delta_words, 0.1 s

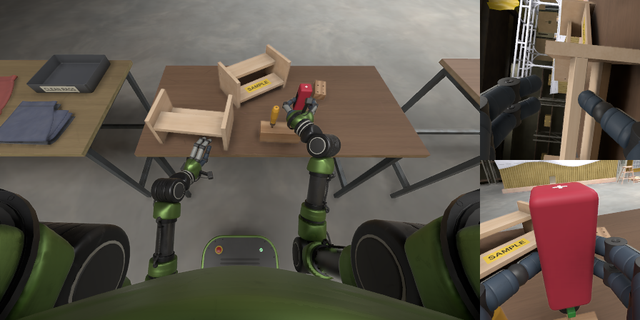R 230 467 527, 22 15 96, 98 -1 -22, 35, tips 0 -22 142, 12 30 148, -12 30 148. L -128 566 390, 38 -3 92, 1 100 3, 34, tips 0 26 146, 12 -25 147, -12 -25 147. Base. Head 0 60. Camera 700, 0 87 50, 100 0 0

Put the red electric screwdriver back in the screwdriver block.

R down 9 tipaway 0 close 15t500533482i500468489m500467488 L right 0 open 1t500500500i500500500m500500500 E499500
